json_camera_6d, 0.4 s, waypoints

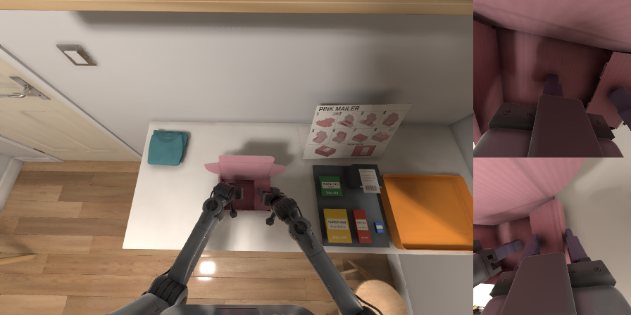R 138 161 868, -18 -13 98, 97 11 19, 53. L 7 181 914, 26 21 94, 96 -5 -26, 0. Base. Head 0 69. Camera 933, 0 -36 -93
{"right": {"position": [0.138, 0.161, 0.868], "rotation": [0.133, -0.985, -0.106, 0.975, 0.111, 0.194], "gripper": 0.053}, "left": {"position": [0.007, 0.181, 0.914], "rotation": [0.011, -0.977, 0.214, 0.965, -0.046, -0.259], "gripper": 0.000}, "base": [0.000, 0.000, 0.000], "head": [0.001, 1.199]}

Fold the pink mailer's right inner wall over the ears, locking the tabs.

{"right": {"position": [0.142, 0.174, 0.888], "rotation": [0.063, -0.982, -0.176, 0.997, 0.055, 0.050], "gripper": 0.038}, "left": {"position": [0.004, 0.191, 0.924], "rotation": [0.011, -0.976, 0.220, 0.968, -0.044, -0.247], "gripper": 0.000}, "base": [0.000, 0.000, 0.000], "head": [0.001, 1.199]}
